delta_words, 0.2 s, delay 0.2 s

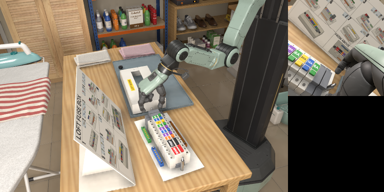R -1 654 819, 0 100 1, -95 0 -32, 35, tips 19 19 148, 20 93 150, 8 52 89, -13 48 78. Base. Camera 735, -3 59 81, 100 5 0

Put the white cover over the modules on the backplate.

R left 18 up 12 away 36 cw 1 tipright 1 close 1t500500500i500500500m500500500r500500501 B500500500
